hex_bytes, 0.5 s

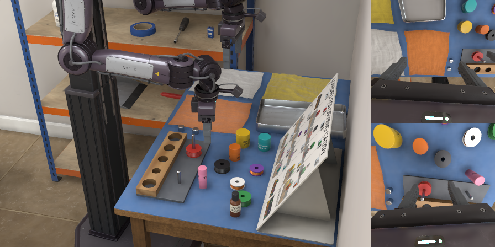R 29 863 1300, 0 100 0, -8 0 -100, 62. L 119 731 1530, 0 100 0, -37 0 -93, 110. Base. Camera 1755, -2 54 84, 100 4 0

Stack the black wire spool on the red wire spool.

9F997993E7FC8075D9705800800800800800800000800800800
